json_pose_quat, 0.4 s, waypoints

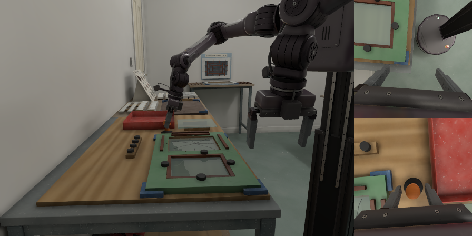R 406 -478 56, 26 -13 -96, -43 -90 0, 55. L 390 115 143, -9 -18 -98, -90 43 0, 110. Camera 833 484 330, -43 -87 -23, -89 45 -2
{"right": {"position": [0.406, -0.478, 0.056], "rotation": [0.034, 0.964, -0.219, 0.144], "gripper": 0.055}, "left": {"position": [0.390, 0.115, 0.143], "rotation": [0.084, 0.530, -0.843, 0.052], "gripper": 0.110}}

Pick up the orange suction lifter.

{"right": {"position": [0.406, -0.477, 0.057], "rotation": [0.034, 0.964, -0.219, 0.146], "gripper": 0.004}}
